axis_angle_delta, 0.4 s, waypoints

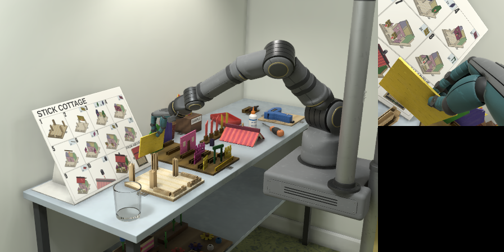R 588 183 133, 30 -3 -95, 95 -9 30, 0, tips 13 32 104, 18 44 106, 4 44 106. Base. Camera -380 1413 653, 53 -79 -30, -83 -56 0

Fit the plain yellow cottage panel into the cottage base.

position: -0.1 5.2 3.6; rotation: 0.23 0.85 0.47 14.1; thumb: 0.1 0.8 -0.3; index: 0.0 -0.6 -0.3; middle: 0.0 -0.3 -0.1
base: 0.0 0.0 0.0
